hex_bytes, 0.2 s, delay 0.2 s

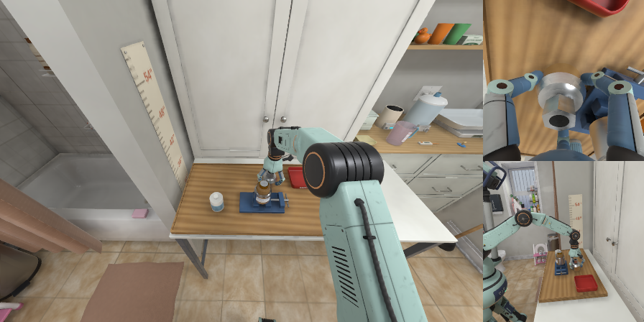R 144 620 523, 0 100 0, -18 0 -98, 69, tips 0 -43 146, 32 20 145, -40 23 146. Base. Camera 1533, 0 69 73, 100 0 0

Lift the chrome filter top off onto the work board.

8007FF8188008008009F4800800800800800800800800800800800800
